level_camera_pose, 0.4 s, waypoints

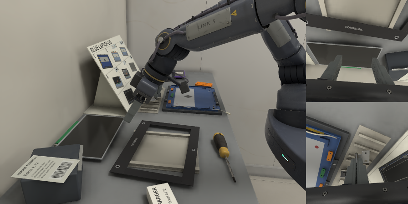R 17 329 908, -12 94 32, -94 0 -35, 1. L -59 278 607, -49 87 8, -14 1 -99, 60. Base. Camera 396, 0 37 93, 100 -1 0
R504582477488594532406500465001 L485570402451587508486501401060 B500500500

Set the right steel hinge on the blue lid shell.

R521575489492594532403500477000 L485569402450587508486501401060
